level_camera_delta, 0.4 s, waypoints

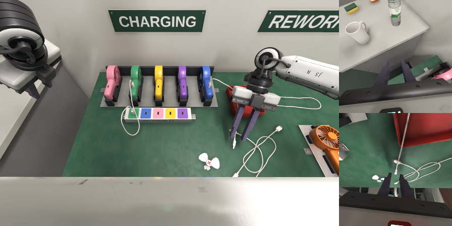R 245 482 206, -17 80 -57, 96 -1 -29, 29. L -393 336 296, -54 82 20, 34 0 94, 38. Base. Head 0 58. Camera 531, 0 85 53, 100 0 0

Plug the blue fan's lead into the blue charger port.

R496523490511501497500 L500500500 B500500500 E501500
